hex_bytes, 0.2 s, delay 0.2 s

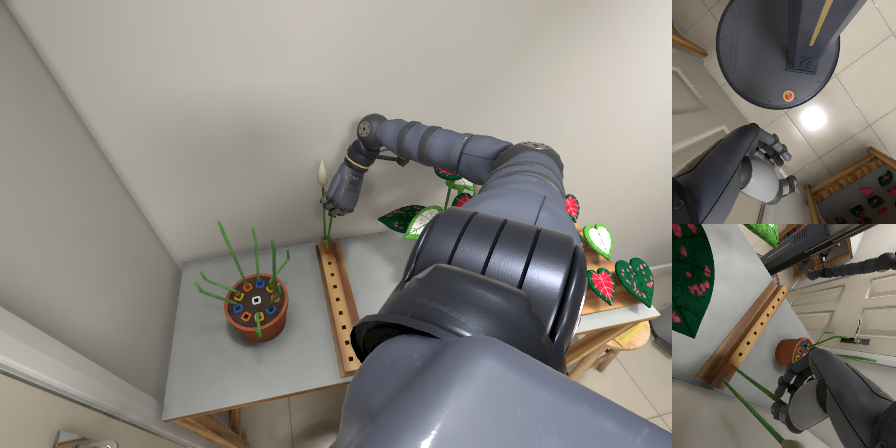R -10 585 573, -49 80 35, -9 35 -93, 0, tips 13 25 124, 21 42 117, 5 35 96, -9 33 67, -20 34 63. L -51 1042 -416, 22 59 -78, 9 -80 -59, 21, tips 15 -29 124, 21 -64 125, 4 -65 125, -12 -65 122, -28 -67 109. Base. Head -56 49. Camera 1636, 0 75 66, 100 0 0

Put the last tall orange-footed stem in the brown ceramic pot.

7597C06E0800800800FFF800800800800800800800800800800800800800800800800800800800800800C83800800800800800800800800800800800800800800800800800800800800
